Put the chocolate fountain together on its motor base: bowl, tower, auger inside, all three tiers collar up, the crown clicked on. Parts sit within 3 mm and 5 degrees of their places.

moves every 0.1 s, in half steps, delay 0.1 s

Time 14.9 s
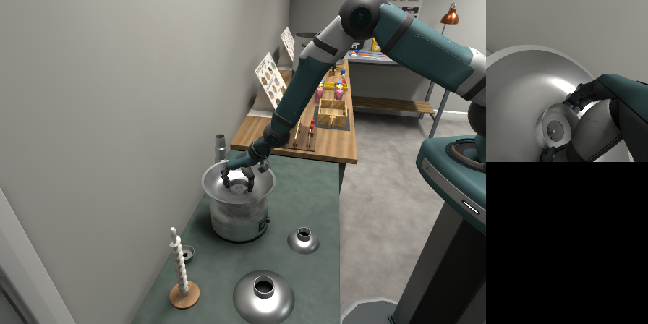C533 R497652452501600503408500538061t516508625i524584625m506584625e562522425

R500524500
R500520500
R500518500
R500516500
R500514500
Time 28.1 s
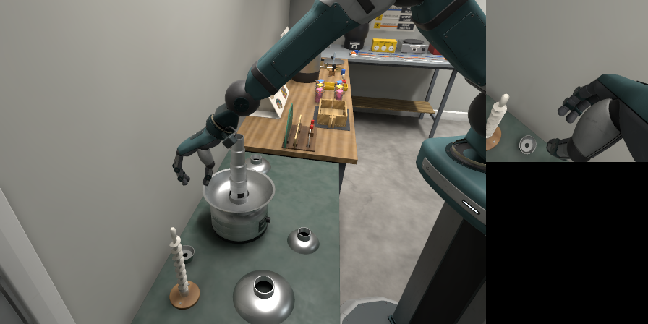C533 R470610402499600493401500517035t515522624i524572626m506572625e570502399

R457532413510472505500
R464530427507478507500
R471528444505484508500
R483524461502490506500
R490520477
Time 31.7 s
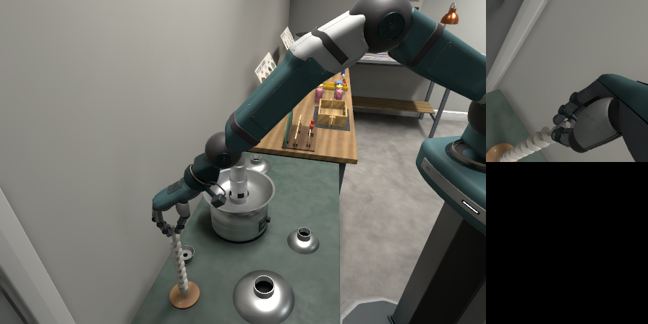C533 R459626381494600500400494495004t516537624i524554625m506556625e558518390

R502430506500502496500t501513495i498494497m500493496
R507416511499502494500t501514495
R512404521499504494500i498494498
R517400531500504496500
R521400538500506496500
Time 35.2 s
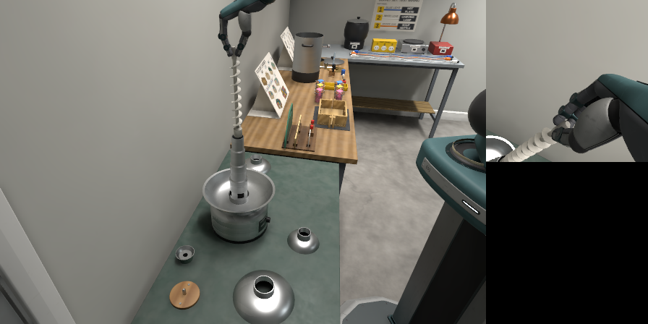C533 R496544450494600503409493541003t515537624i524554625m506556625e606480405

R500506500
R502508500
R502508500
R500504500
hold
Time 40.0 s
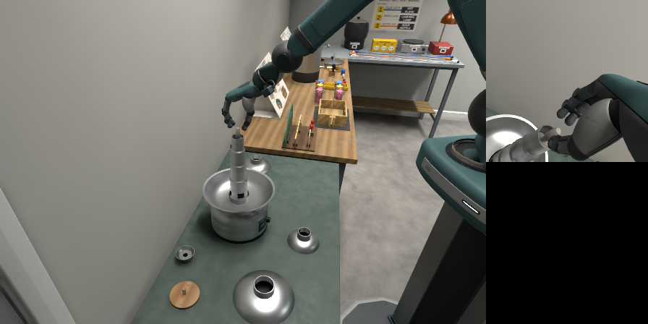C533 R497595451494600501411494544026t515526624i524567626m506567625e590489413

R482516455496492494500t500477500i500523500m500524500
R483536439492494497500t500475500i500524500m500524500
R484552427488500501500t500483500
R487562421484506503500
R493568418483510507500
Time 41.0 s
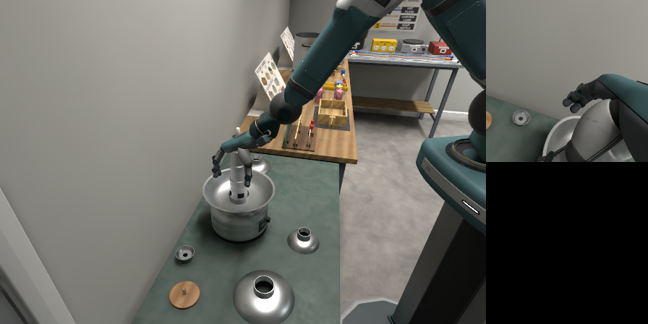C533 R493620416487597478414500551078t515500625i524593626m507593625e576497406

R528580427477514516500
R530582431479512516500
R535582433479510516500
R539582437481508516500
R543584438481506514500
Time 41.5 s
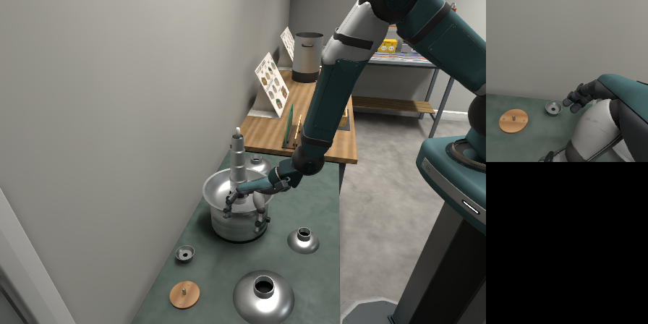C533 R500641397470588462421500561078t515500625i524593626m507593625e562511400

R543584444483502513500
R542582450487500511500
R537574461491500509500
R532566471493498507500
R522554480
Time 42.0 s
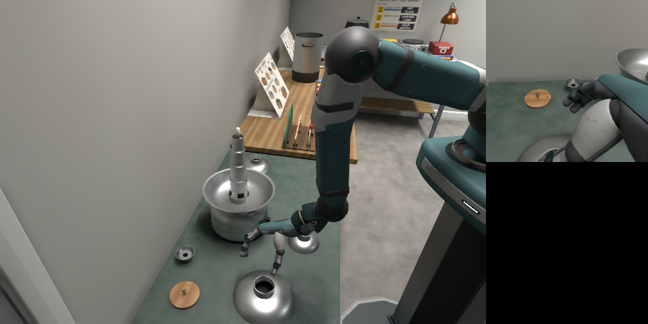C533 R511662384461578452423500563078t515500625i524593626m507593625e550536393

R513540489
R506524496
R502510498500500500500
hold
hold
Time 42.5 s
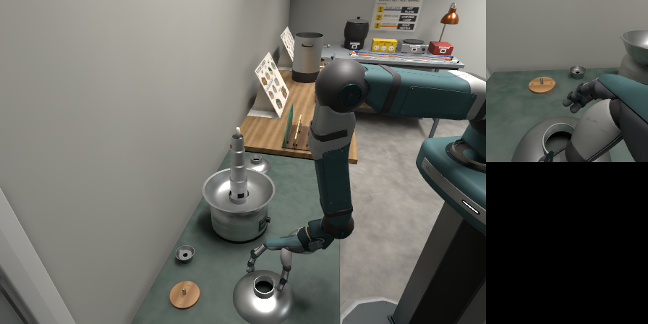C533 R515672381460576450422500562078t515500625i524593626m507593625e547546391

hold
R500510500t500504500i500497500m500495500
R500522500
R498530500i500497500m500496500
R500532502i500500499
R500526502t500511500i500495500m500495499
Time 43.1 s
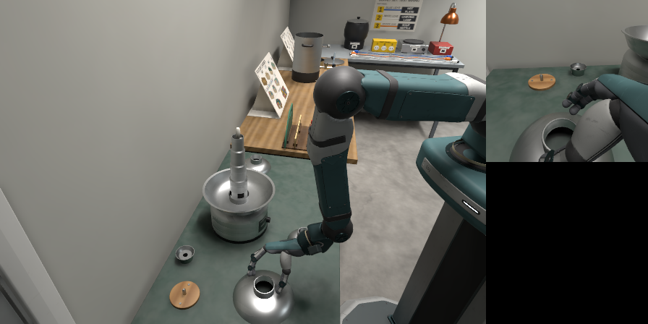C533 R515676381460577450422500562071t515504625i524590626m506589625e546550391

R500520500t500505500i500499500m500497500
Rt501515499i500492500m500493499
Rt500495500i500501500m500503501
R500500502m500504500
Rt499496500i500491500m500500501
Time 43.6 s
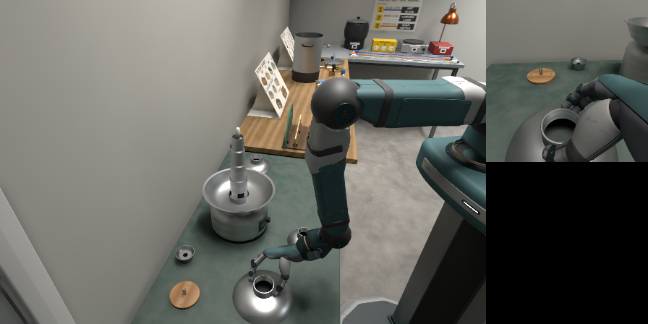C533 R514680381460577450422500562056t516513625i524585625m506584625e546555391

R500500500t500507500i500496500m500496500
Rt501520498i500491500m500490499
Rt500508500i500501500m500491500
Rt500503499i500496499m500497499
Rt501513498i499489498m499492498
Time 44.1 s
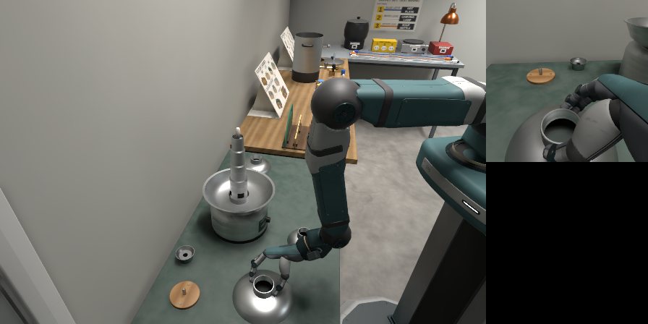C533 R514680381460577450422500562053t515514625i524582626m507583625e546555391

Rt502526495i499485498m499488497
Rt502528494i499486498m500488497
Rt502530493i499484498m500486497
hold
hold
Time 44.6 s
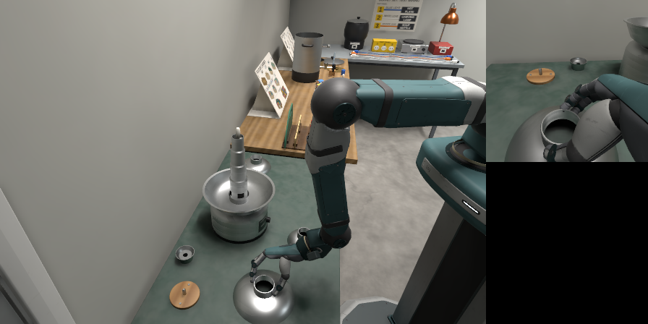C533 R514680381460577450422500562051t515514624i524579625m507581625e546555391

Rt503529494
hold
R500490500
R500476500
R498456504
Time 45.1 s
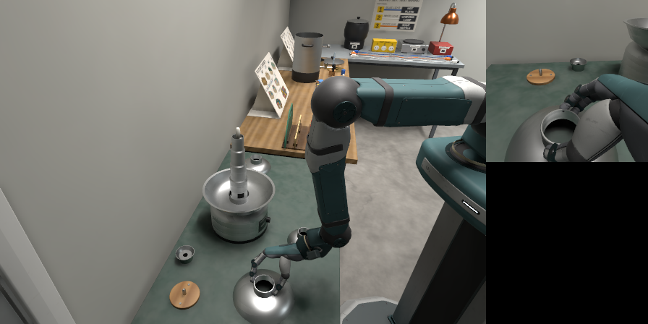C533 R514679381460577450422500562051t515514624i524579625m507581625e546554391

R499434510500502500500
R497416516500504500500
R496404520500504500500
R494398525500506500500
R494398529500508500500
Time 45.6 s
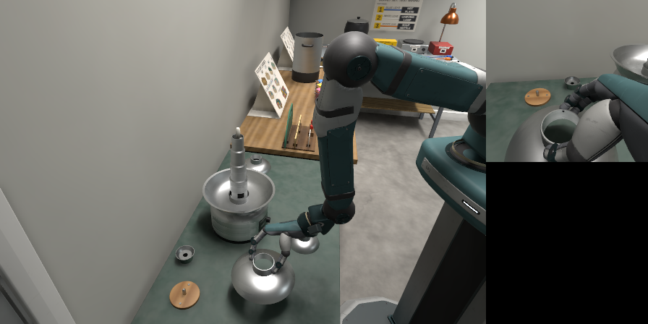C533 R514658385459577451424500565051t515514624i524579625m507581625e550535393

R493400533500508500500
R493400535500508500500
R491400537500508502500
R491402539500510502500
R491404541500510500500
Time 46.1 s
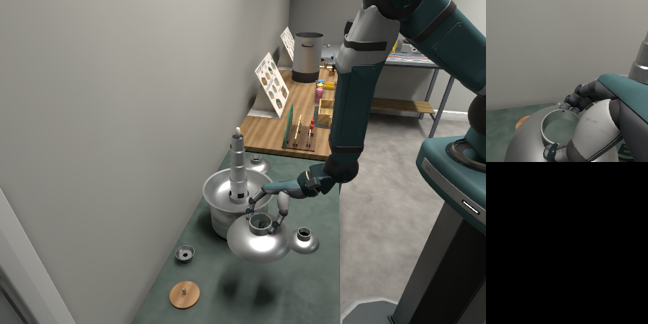C533 R511629395454576455430500571051t515514624i524579625m507581625e568504399

R492404543500510500500
R490404547500510500500
R488406549500512500500
R488408553500512500500
R489410557500512500500
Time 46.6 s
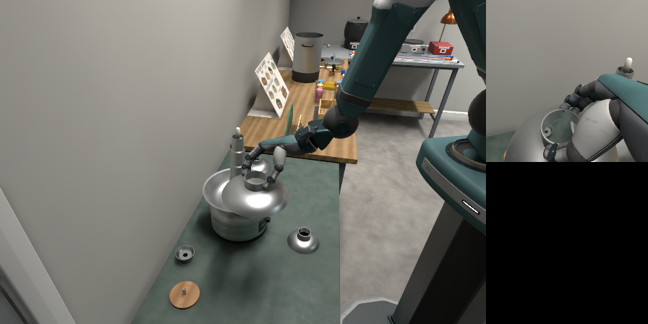C533 R508606406450576459437500577051t515514624i524579625m507581625e587489401

R487412559500512500500
R485416563500512500500
R486420569502514500500
R484426576500514500500
R483434582500516502500
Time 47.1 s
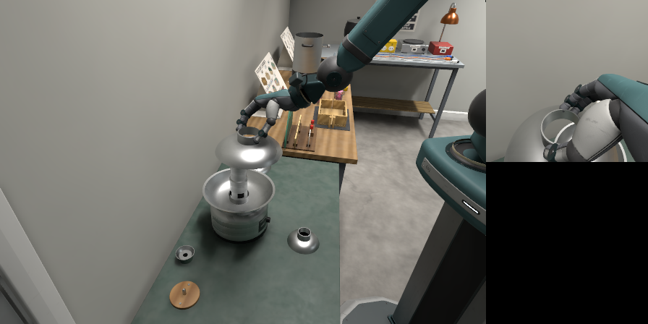C533 R504584423446577465446500584051t515514624i524579625m507581625e605480401

R481446590500516502500t504529493
R482468592500516500500
R483494588500514500500
R486518575500512500500
R489536559500510500500
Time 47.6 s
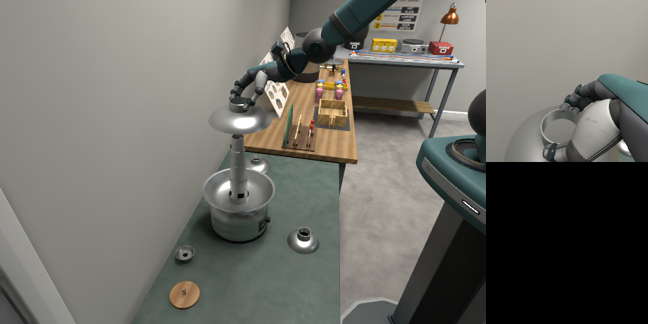C533 R499576445442577473459501591051t516514624i524579625m507581625e606481405

R493540539
R500536520
R503524508
R502510502500500502500
hold
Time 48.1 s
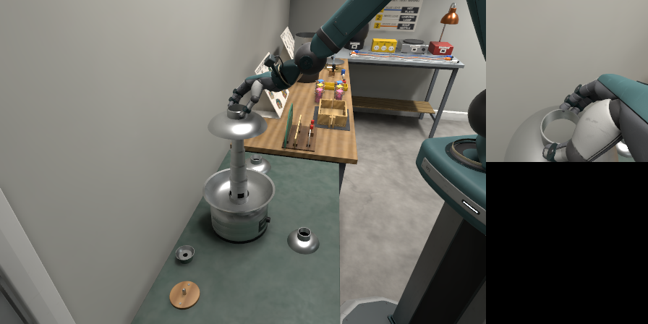C533 R497584452441577476462500593051t516514624i524579625m507581625e598484411

R502498500500500500500
hold
hold
R500500500
hold
R500506500
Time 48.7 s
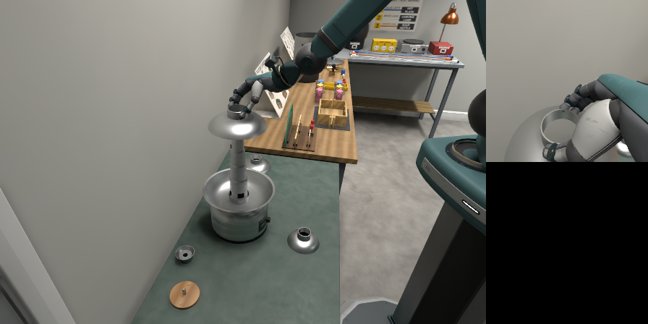C533 R498584452440577476462500593051t516514624i524579625m507581625e598484411

R500512500502498500500
R500526500
R500540500500500500500
R500560500
R500570500
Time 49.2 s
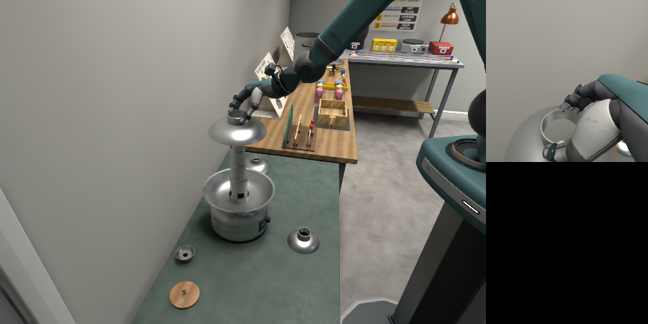C533 R497590452441577476462499592051t516514624i524579625m507581625e595487412

R500578500
R500582500
R500582500
R500580500
R502570500
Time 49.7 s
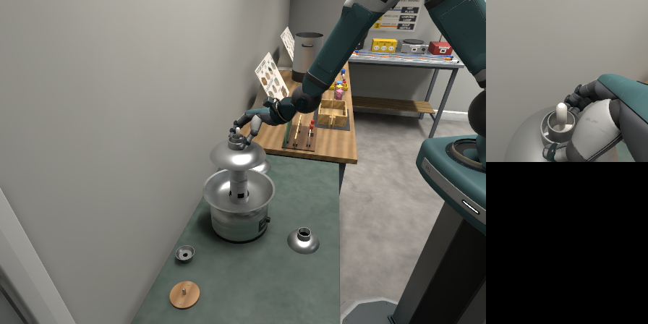C533 R497611452441577476462500592051t516514624i524579625m507581625e581497419

R502558500
R502546500
R502540500
R502538500
R500536502
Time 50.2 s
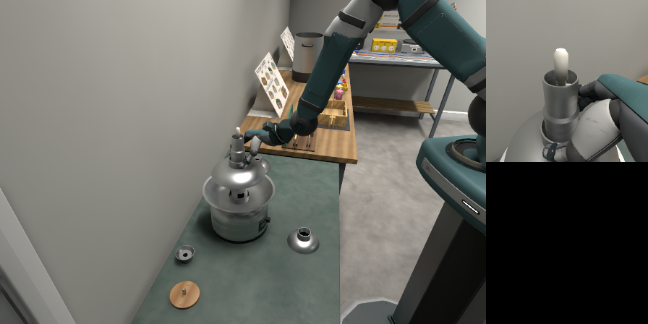C533 R497627452441577476462500592051t516514624i524579625m507581625e571509424

R500536502
R500534500
R502532500t502529493i498483497
R502526500
R500516500
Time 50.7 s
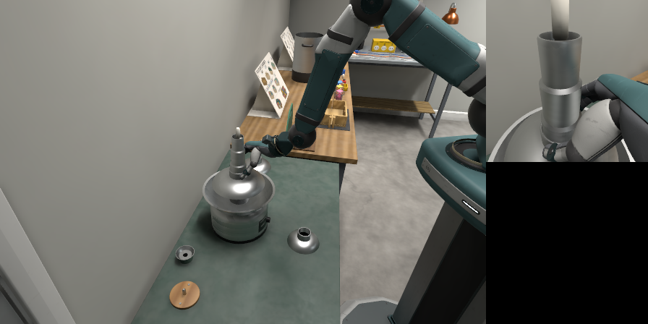C533 R497636452441577476462500592051t516514624i524579625m507581625e567515426

hold
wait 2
R500500500t501515498i499491499m500493499
Rt500501500i500500501m500500501
R500498500t500498500i500502500m500502500
Rt500496500i500504500m500504500
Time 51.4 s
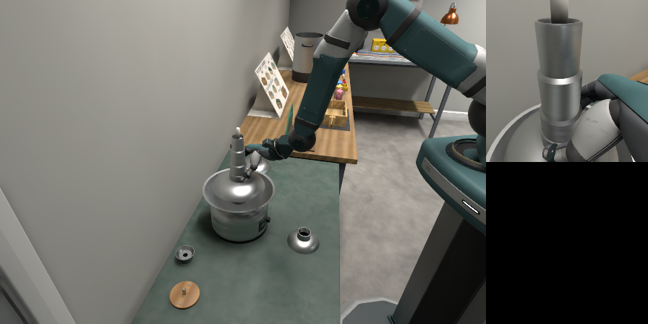C533 R497638452441577476462500592053t516513624i524580626m507581625e566516427

R502496502t500490499i500510499m500510499
R508488503500502500500t500490500m500509500
R519476506t500494500i500505500m500504500
R529466510500504500500i500501500
R538456517500508500500m500499500
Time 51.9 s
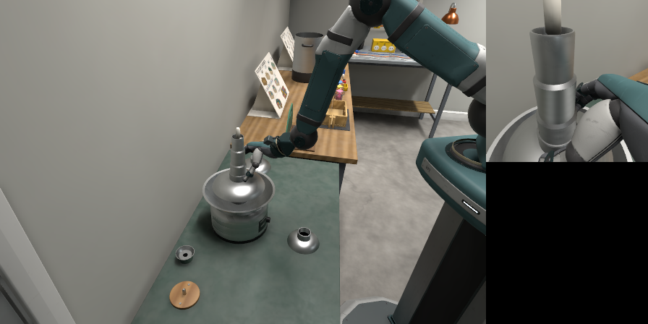C533 R499635453440577476463500593073t516503624i524590625m507591625e568514427

R542450527500510500500t499501500
R544460544500512500500
R540478565500516500500
R531500588500518500500
R526518600500520500500
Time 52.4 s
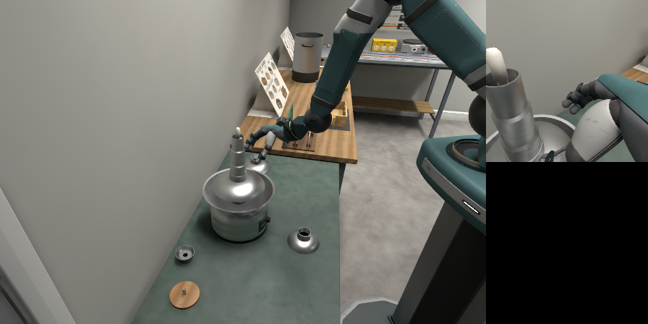C533 R510625463438577482472500596071t515503624i524589625m507590625e578505429

R521530605500520500500
R517536605500518500500
R515544603500516500500
R512548601500516500500
R510550601500514500500
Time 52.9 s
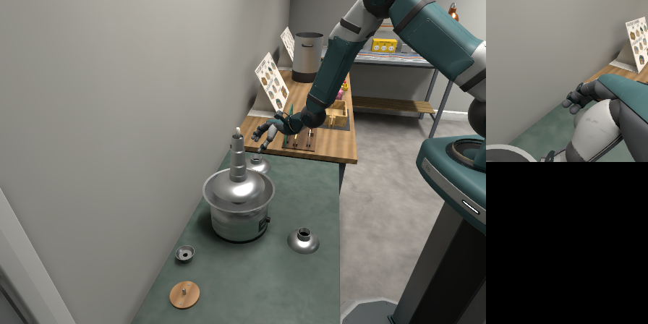C533 R514633490436577492489500599071t515504624i524589625m507590625e579514442

R510552599502512500500
R508554598502512500500
R508558596500512500500
R508560594500512500500
R506564592502510500500
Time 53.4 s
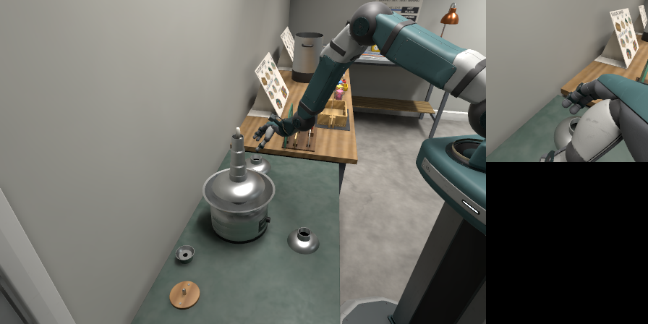C533 R515648516436577500500500600071t515504624i524589625m507590625e579532455

R505568586502508500500
R505568578502508500500
R505564562500506500500
R506558544500504500500
R504546526
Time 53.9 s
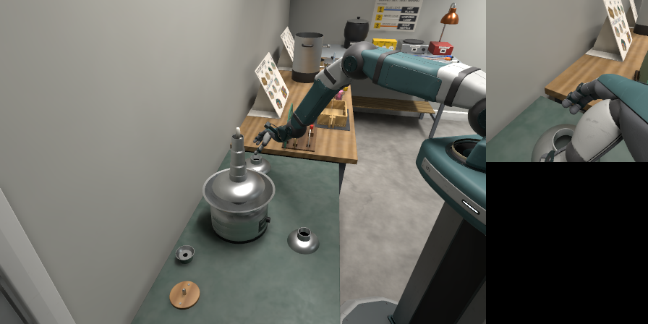C533 R515665537436577504508501600071t515504624i524589625m507590625e581556463

R503534514502502502500
R502518506
hold
hold
R500500500
